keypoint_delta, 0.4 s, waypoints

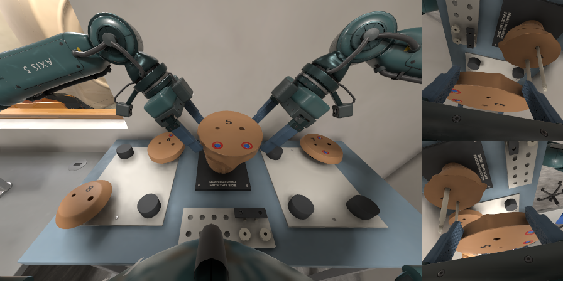R 118 201 269, -54 84 0, -1 0 -100, 96. L -31 199 270, 54 84 0, 0 -1 100, 96. Base. Head 0 40. Camera 458, 0 64 76, 100 0 0

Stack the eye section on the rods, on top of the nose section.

R492501540495497496497499504 L507502541507496493505496503 B500500500
